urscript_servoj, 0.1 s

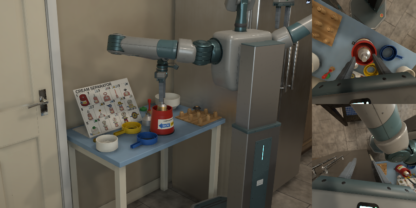R joints 51 135 2 131 154 -108 31, 132 -395 619, 0 0 -100, 0 100 0, 60. L joints 100 56 -117 139 -100 74 -47, 401 263 205, -1 0 -100, -76 65 1, 67. Torso joints 784. Base. Camera -1439 1388 883, 82 -48 -32, -51 -86 0
servoj([0.8886, 2.3483, 0.0431, 2.2850, 2.6921, -1.8884, 0.5425]) # right
rq_move(136) # right
servoj([1.7518, 0.9764, -2.0361, 2.4308, -1.7404, 1.2953, -0.8238]) # left
rq_move(122) # left
set_torso([0.784])
set_base([0.000, 0.000, 0.0000])

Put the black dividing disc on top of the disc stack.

servoj([0.8880, 2.3455, 0.0403, 2.2876, 2.6887, -1.8856, 0.5434]) # right
servoj([1.8252, 0.8875, -1.9971, 2.4093, -1.6256, 1.3086, -1.0165]) # left
rq_move(117) # left
set_torso([0.786])
set_base([0.000, 0.000, -0.0002])
